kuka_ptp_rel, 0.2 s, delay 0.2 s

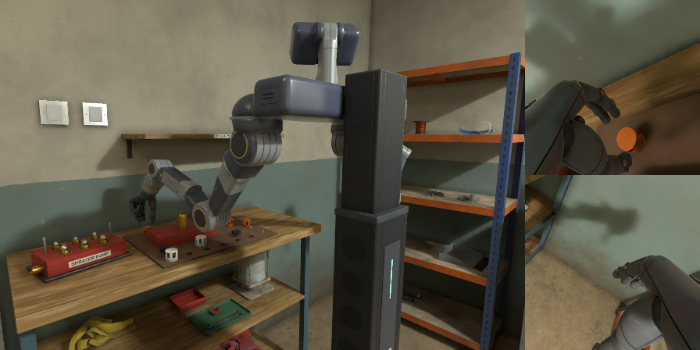R joints 95 50 -17 69 52 -104 -64, 231 -663 113, 0 0 -100, 100 0 0, 96, tips 15 -12 123, 21 106 124, 4 106 125, -13 107 122, -28 104 102. L joints 0 48 8 62 -11 -73 7, 676 260 70, -1 0 -100, -97 -26 0, 46, tips 15 -16 124, 24 -77 125, 6 -78 125, -10 -40 66, -22 -39 59. Torso joints 575. Base. Camera -487 698 398, 74 -66 -13, -67 -74 0

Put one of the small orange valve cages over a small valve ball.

L: PTP_REL {A1 -0.03, A2 -0.39, A3 0.01, A4 -0.30, A5 0.00, A6 0.67, A7 0.13}
L: GRIP(43.8)
L: SET_thumb({thumb_x -0.3, thumb_y -2.2, thumb_z 0.0})
L: SET_index({index_x 0.0, index_y 2.5, index_z 0.0})
L: SET_middle({middle_x 0.0, middle_y 2.4, middle_z 0.0})
